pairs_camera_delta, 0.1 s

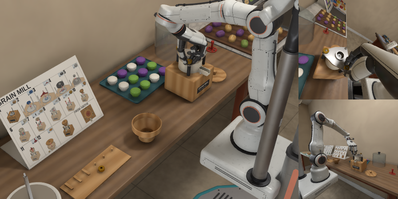R 179 -178 1897, -1 78 63, 88 -29 37, 16, tips 21 48 176, 34 85 178, 9 86 177, -14 57 87, -30 57 78. Base. Camera 1275, 1 -78 -63

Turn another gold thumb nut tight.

position x=-1 y=-1 z=+2 rotation rx=-0.8 ry=+19.3 rz=+14.7 grip=-15 thumb thumb_x=+3 thumb_y=+20 thumb_z=-6 index index_x=-1 index_y=-8 index_z=-3 middle middle_x=+0 middle_y=-9 middle_z=-4 ring ring_x=-1 ring_y=+1 ring_z=-4 little little_x=+0 little_y=+1 little_z=-3 | base forward=+0 left=+0 turn_left=+0.0
